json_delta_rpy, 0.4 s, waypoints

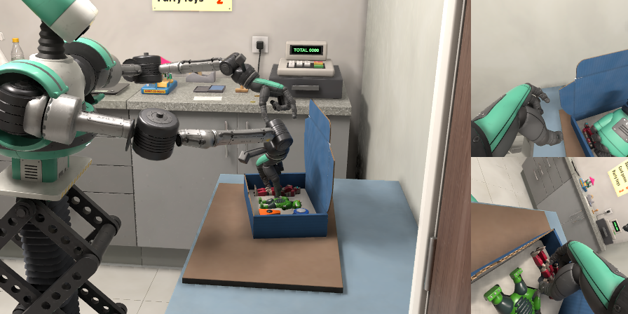R 589 104 48, 26 11 -96, -46 89 -2, 24, tips 15 19 124, 15 70 125, 6 45 62, -10 43 56, -22 42 51. L 608 243 221, 24 -46 -85, -97 -17 -18, 44, tips 15 -6 125, 15 -87 126, 6 -43 74, -10 -40 66, -22 -39 60. Camera 561 -1397 654, -5 95 -32, 100 5 0

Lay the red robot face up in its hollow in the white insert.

{"right": {"position": {"x": 0.1, "y": -0.2, "z": -0.5}, "grip": 0.29, "thumb": {"thumb_x": -0.1, "thumb_y": -3.2, "thumb_z": 0.3}, "index": {"index_x": -0.7, "index_y": 2.9, "index_z": 0.1}, "middle": {"middle_x": 0.0, "middle_y": 0.0, "middle_z": -0.1}, "ring": {"ring_x": -0.2, "ring_y": 0.3, "ring_z": -0.3}, "little": {"little_x": 0.5, "little_y": 0.0, "little_z": 0.0}}, "left": {"position": {"x": 0.0, "y": -0.1, "z": -0.1}, "thumb": {"thumb_x": -0.1, "thumb_y": -0.1, "thumb_z": 0.0}, "index": {"index_x": 0.0, "index_y": -0.2, "index_z": 0.0}, "middle": {"middle_x": 0.0, "middle_y": 0.0, "middle_z": 0.1}, "ring": {"ring_x": -0.1, "ring_y": -0.4, "ring_z": -0.2}, "little": {"little_x": 0.2, "little_y": 0.0, "little_z": 0.1}}}
